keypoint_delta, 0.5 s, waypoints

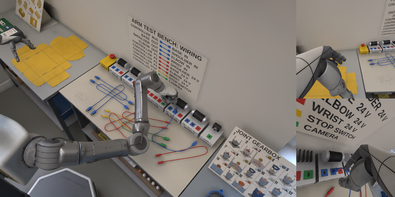R 129 1107 820, 5 99 -14, 99 -3 12, 12, tips 15 31 134, 16 70 135, 7 47 80, -11 44 71. L -724 936 1055, 39 90 -19, -43 0 -90, 104, tips 9 10 133, 25 -112 135, 6 -113 135, -11 -113 131. Base. Camera 2058, 0 79 61, 100 0 0

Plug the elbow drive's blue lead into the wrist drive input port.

R507503445517490617506491595t500500500i500500500m500500499r500500500 L500500500
